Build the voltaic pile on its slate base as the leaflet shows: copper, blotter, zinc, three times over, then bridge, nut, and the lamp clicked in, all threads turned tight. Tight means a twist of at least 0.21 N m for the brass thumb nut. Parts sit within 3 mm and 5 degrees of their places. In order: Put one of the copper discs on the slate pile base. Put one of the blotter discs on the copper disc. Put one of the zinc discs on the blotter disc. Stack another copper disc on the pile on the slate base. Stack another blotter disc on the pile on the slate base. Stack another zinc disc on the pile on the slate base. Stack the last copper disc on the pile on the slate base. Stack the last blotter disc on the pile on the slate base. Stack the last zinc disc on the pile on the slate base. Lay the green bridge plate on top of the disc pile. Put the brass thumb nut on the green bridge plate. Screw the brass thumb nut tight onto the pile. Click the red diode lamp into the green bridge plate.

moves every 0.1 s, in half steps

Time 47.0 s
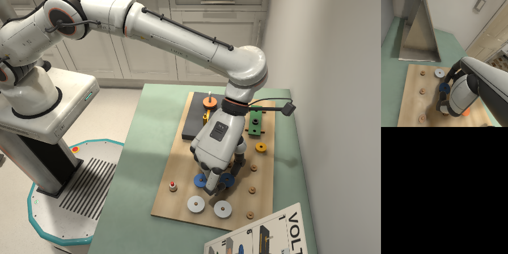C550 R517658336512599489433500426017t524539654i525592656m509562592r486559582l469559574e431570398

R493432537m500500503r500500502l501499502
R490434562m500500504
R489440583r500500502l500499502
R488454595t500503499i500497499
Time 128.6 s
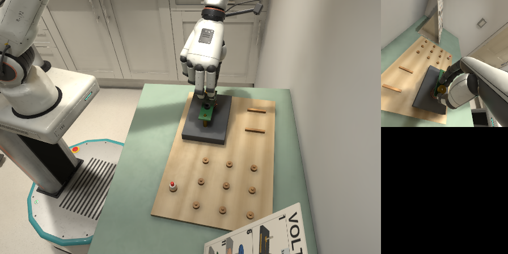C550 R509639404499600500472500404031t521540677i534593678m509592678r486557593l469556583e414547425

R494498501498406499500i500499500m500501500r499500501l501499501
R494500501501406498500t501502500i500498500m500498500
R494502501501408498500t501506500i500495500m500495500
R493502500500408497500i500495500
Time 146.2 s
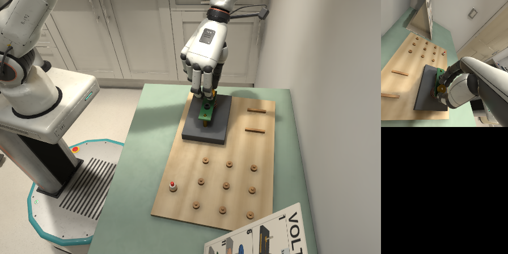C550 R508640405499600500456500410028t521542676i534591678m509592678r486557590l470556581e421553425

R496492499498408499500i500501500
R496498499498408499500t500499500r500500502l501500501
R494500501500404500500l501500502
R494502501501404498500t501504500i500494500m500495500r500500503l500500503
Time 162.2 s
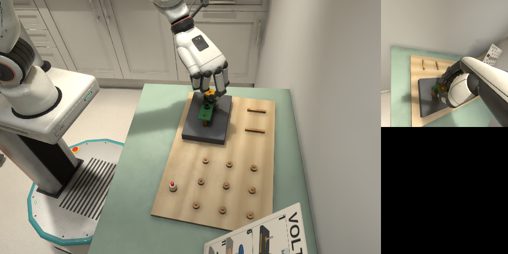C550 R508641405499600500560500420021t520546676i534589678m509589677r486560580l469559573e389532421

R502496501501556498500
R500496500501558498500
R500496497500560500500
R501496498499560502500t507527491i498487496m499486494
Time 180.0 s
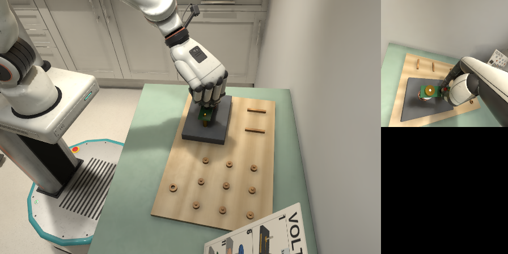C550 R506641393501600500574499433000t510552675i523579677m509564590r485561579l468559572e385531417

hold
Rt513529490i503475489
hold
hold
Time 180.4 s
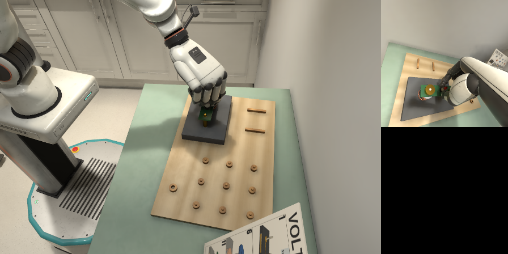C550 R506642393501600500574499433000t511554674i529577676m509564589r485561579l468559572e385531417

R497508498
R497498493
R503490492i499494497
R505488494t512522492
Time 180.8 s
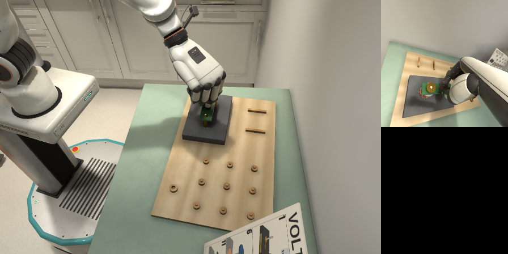C550 R505642393500600500574500433000t512560673i529560670m509564589r485561579l468559572e385531417

Ri499493497
Rt512523492
Rt510493504i496519508m500498517r500496514l502496513
Ri497515508
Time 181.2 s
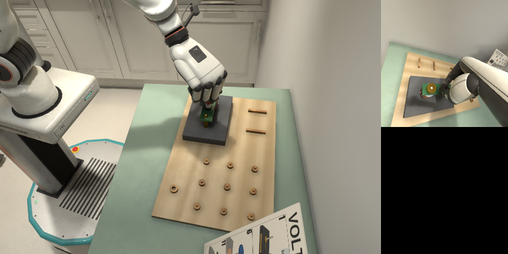C550 R506641393500600500574500433000t510559674i526561671m509563593r486559583l469558575e385531417

Ri497514507r500498511
R499494492i497512506
Rt511511498i499506502m500500498r500500499l500500499
R499492492t512522493i501496497m500499495r500500496l501500496
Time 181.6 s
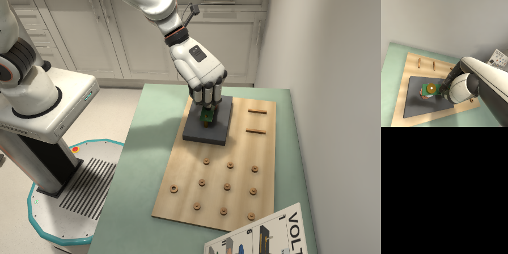C550 R506641393500600500574500433000t511556675i526561673m509562605r486557593l470555585e385531417

Rt514531488i503487492r500500496
Rt513529489m500500495r500500496l501501496
R498498499m500500495r500501496l501501496
Rr500501496
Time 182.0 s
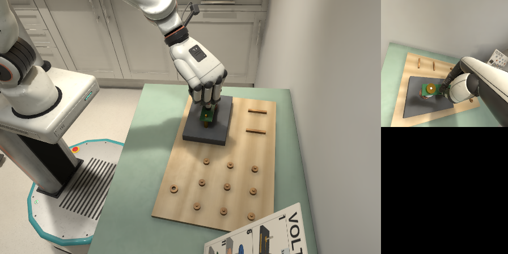C550 R506641393500600500574500433000t510560674i526560672m509562598r486557588l470556579e384531417

Rm500500496r500501496l500501497
Rm500500496r500501496l500501497
Rm500500496r500501496l500501497
Rt514526490i503488494m500500496r500501497l500501497
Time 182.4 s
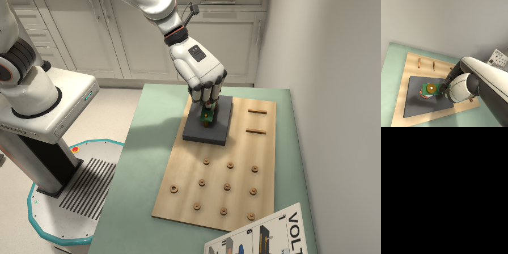C550 R506641393500600500574500433000t510561674i526560672m509562593r486558583l470557575e384531417

R498490496t513521493i501492497m500501497r499501497
R498480496t513518494i501496498r499502498l500501498
R500476493t513515496i501497499m500502498l500501499
R501478491t512513496i500498499r500502499l500501499
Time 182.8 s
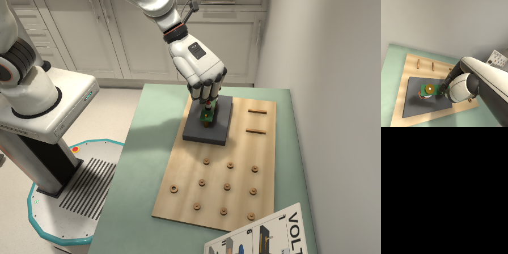C550 R505639393500600500574500433000t510561674i526562673m509563590r486560580l469559573e383530417

R500488493t512511497i500499500
R499494494
R498498496t512508499i500503501
Rt512507499i499504501
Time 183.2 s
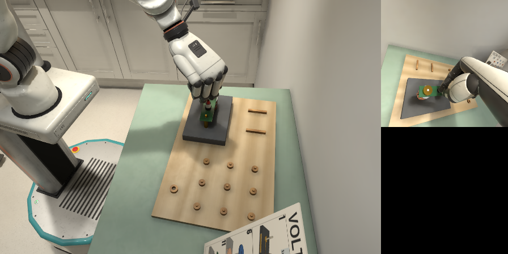C550 R506636392500600500574500433000t511560675i526562673m509564589r486561579l469560572e383530417

Rt512509498i499502501
Rt512510498
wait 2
R498494499i500501501
R498490499
R498488499t512502499i499508502m500499504r500499502l501499502
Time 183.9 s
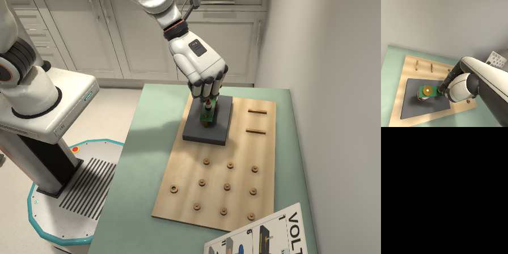C550 R506636392500600500574500433000t510561675i526563674m509564589r486561579l469560572e383530417

R497490498t509488501i496522504m500497510r500498505l501498505
R497492498t508481502i496527504m500500511r500497511l502496509
Rt507479503i496524504m500500509r500498507l501497509
Rt504488501i497519502m500500503
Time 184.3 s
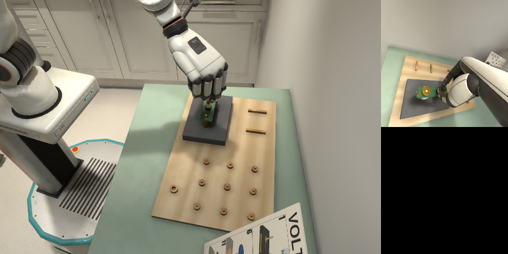C550 R506634392500600500574500433010t518544676i522586677m509563601r486557589l470555581e382530417

Ri499508500m499500503r500500503
R497498500m499500503l500500502
Ri500501500r500500503
Rm500499502r500500503
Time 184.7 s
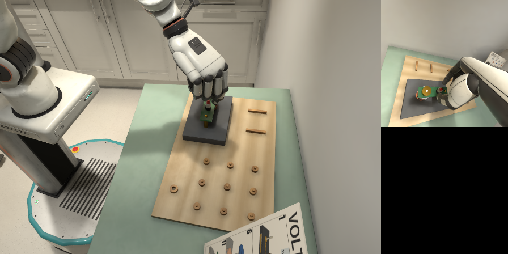C550 R506634392500600500574500433018t521539676i522594678m509562605r486557593l469555585e382530417

Rr500500502
hold
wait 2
R499510494t500503500i500497500
R500520490t501503500i501498500m499500499r500500499l501500499
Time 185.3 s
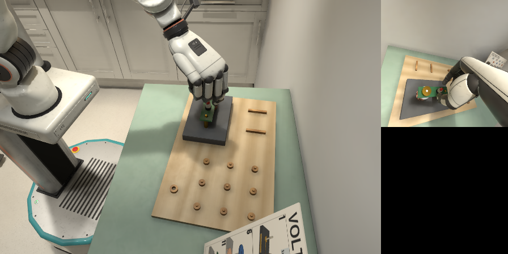C550 R506636391500600500574500433016t521540676i522593678m509561605r486557594l469555585e382530417

R500526493t500501500i500499500m499500500r499500500l501500500
R500520497t500504500i500496500
R497514500i500497500
R497506500t500504500i500496500
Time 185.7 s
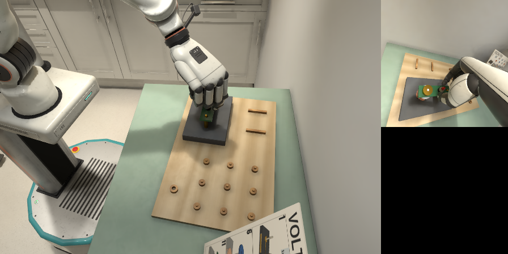C550 R506640391500600500574500433010t521544676i523590678m508561605r485557594l470555585e385531416

Rt500504500i501496500
Ri501496500
Rt500504500i501496500
Rt500504500i500496500
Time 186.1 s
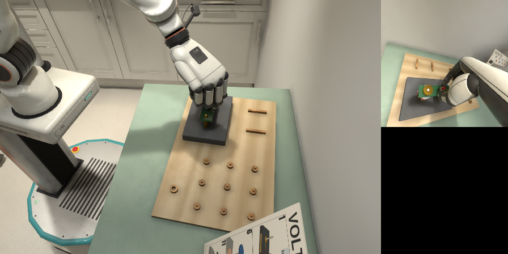C550 R506640391500600500574500433004t521549676i524586678m508561605r485557594l470555585e385531417

Ri500496500
Rt500499500i500496500
Rt500501500i500499500
Rt500506498i500495498m500500498r500500499l500501499
Rt501511497i501491496m500500495r500500496l501500496
Rt501512496i501489496l501501496
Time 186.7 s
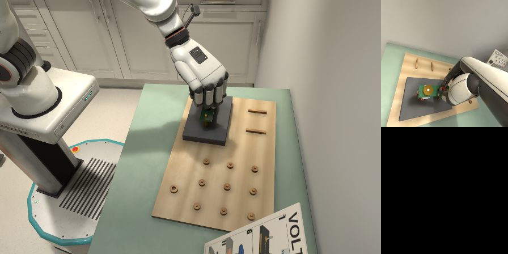C550 R506640391500600500574500433001t521550676i524583678m508562603r485557592l470556583e385531417

Rm501500495r501500496l501501496
Rm501500496r500501496l501501496
Rm501500496r500501496
R497498498m500500496r500501496l500501497
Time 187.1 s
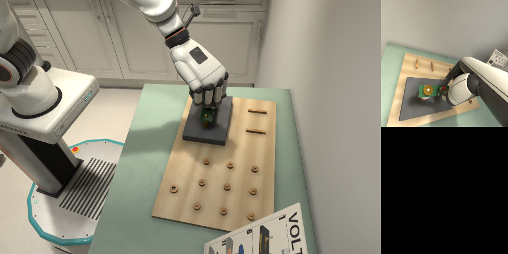C550 R506640391500600500574500433000t521551676i523582678m509562597r486558587l470557578e385531417

Rm500500496r500501496l500501497
Rm500500496r500501496l500501497
Rm500500496r500501496l500501497
R498496499
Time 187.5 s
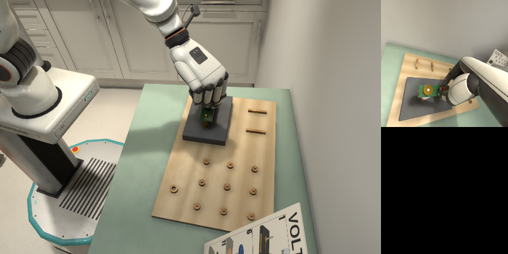C550 R506640391500600500574500433000t521551676i523582677m509562592r486559582l469558574e385531417

R498494499m500501497r499502498l500501498
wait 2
Rt500506499i500495499
R497498498t500501500i500501500m500499501r500499500l500500501
Rt500499500
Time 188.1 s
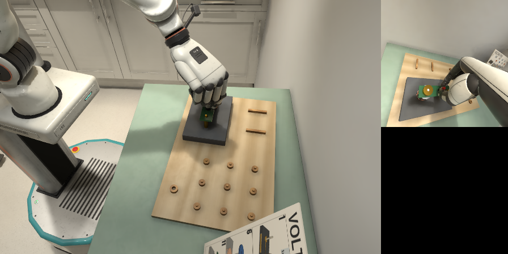C550 R506640391500600500574500433002t521549677i523583678m509563590r486560580l468559573e385531417

R496498499t500499500i500502500
R497492500t500498500i500502500
R497484500t500501500i500499500
R497472500t500495500i499504500m500500502r500500501l501499501
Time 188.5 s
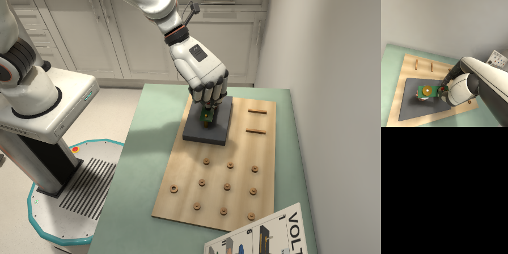C550 R506638391500600500574500433004t521548677i523584678m509562591r486559580l468559573e384530417

R496462499t500489500i499511500m500499507r500498506l500499502
R496446499t500483500i499517500m500499505r500499505l501498504
R493432500t500482500i499518500m500500510r500499509l502496505
R480418503t500488500r500499507l502498507
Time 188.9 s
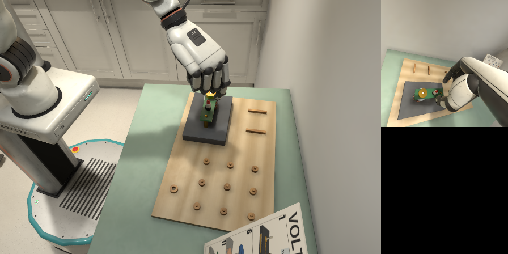C550 R505626391500600500574500433032t521529677i522604678m509561600r486557589l470555578e380529417

R468412506m499501507r500499506
R454418509r500500503l500501504
R443434510r500500502l500500503
R446456510m500500501
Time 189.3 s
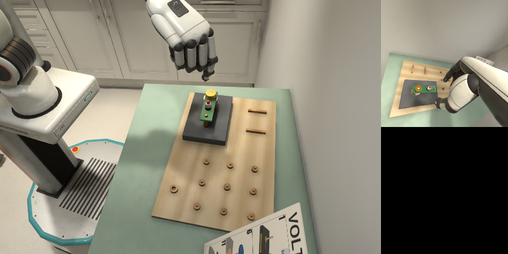C550 R496609393501600500574499433038t521526677i522607678m508562605r486557594l470556584e366527418

R458476507
R478492504
hold
hold
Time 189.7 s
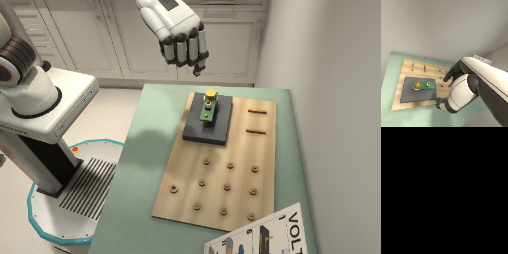C550 R492608394500600500574500433038t521526677i522607678m509562605r486557594l470555585e361526419

R498500499
hold
hold
hold
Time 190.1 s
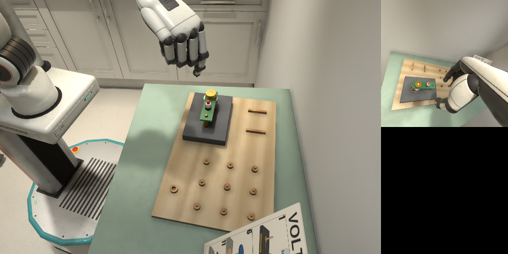C550 R492608394500600500574500433038t521526677i522607678m509562605r486557594l470555585e361526419

hold
hold
hold
hold
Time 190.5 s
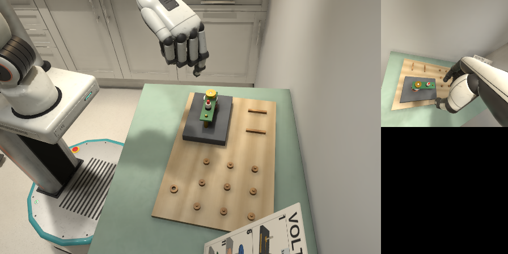C550 R492608394500600500574500433038t521526677i522607678m509562605r486557594l470555585e361526419

done
